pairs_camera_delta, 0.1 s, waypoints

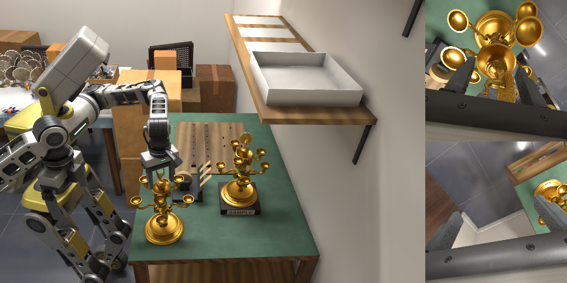R -370 148 824, -5 81 58, 21 -56 80, 110. L -169 131 1041, -6 82 58, -86 26 -45, 63. Base. Camera 966, 5 -81 -58

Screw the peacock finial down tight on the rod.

R: position x=-1 y=+0 z=-1 | L: position x=+0 y=-1 z=-1 rotation rx=+0.8 ry=-13.4 rz=-9.6 | base forward=+0 left=+0 turn_left=+0.0
